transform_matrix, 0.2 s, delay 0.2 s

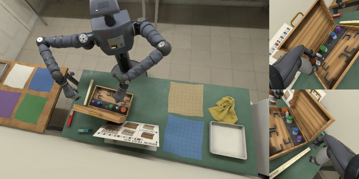R 400 -421 935, -2 13 -99, 100 9 0, 34, tips 15 22 125, 24 71 126, 6 71 125, -10 40 66, -22 39 60. L 526 -87 940, -1 0 -100, -61 79 1, 16, tips 15 -28 124, 24 -58 125, 6 -61 125, -10 -43 56, -22 -42 50. Base. Camera 887 46 1960, -36 0 -93, 24 97 -10
right matrix: -0.093 0.996 -0.015 0.400 0.987 0.095 0.131 -0.421 0.132 -0.003 -0.991 0.935; gripper: 0.034; thumb: 0.015 0.022 0.125; index: 0.024 0.071 0.126; middle: 0.006 0.071 0.125; ring: -0.010 0.040 0.066; little: -0.022 0.039 0.060
left matrix: -0.790 -0.614 -0.006 0.526 -0.614 0.790 0.004 -0.087 0.002 0.006 -1.000 0.940; gripper: 0.016; thumb: 0.015 -0.028 0.124; index: 0.024 -0.058 0.125; middle: 0.006 -0.061 0.125; ring: -0.010 -0.043 0.056; little: -0.022 -0.042 0.050
base: 0.000 0.000 0.000

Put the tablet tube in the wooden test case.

right matrix: -0.156 0.987 -0.041 0.394 0.968 0.161 0.195 -0.452 0.199 -0.010 -0.980 0.936; thumb: 0.016 0.021 0.125; little: -0.021 0.039 0.060
left matrix: -0.810 -0.587 0.001 0.519 -0.587 0.810 -0.003 -0.158 0.001 -0.003 -1.000 0.937; gripper: 0.001; thumb: 0.017 -0.042 0.120; index: 0.021 -0.049 0.122; middle: 0.006 -0.057 0.123; little: -0.021 -0.042 0.050
